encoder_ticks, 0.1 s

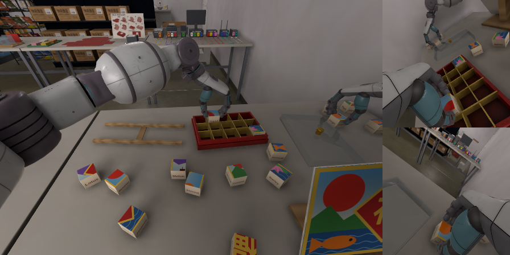R joints -14 75 61 93 82 -62 -2, 582 -795 47, 1 0 -100, 99 -16 0, 51, tips 21 22 153, 30 94 155, 6 94 154. L joints 123 4 -81 72 105 -66 -39, 743 -291 70, 1 -1 -100, 21 98 -1, 40, tips 22 -27 153, 30 -86 155, 6 -87 154. Torso joints 253. Base. Camera 266 -28 431, 73 -25 -63, -33 -94 0
1893,2897,2740,3104,2980,1346,2028,51,21,22,153,30,94,155,6,94,154,3442,2095,1128,2868,3238,1296,1609,40,22,-27,153,30,-86,155,6,-87,154,253,0,0,2048

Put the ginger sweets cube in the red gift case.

1893,2896,2739,3103,2980,1346,2028,50,21,24,153,30,92,155,6,92,154,3442,2095,1127,2869,3237,1296,1610,25,22,-35,152,30,-80,154,6,-84,154,253,0,0,2048
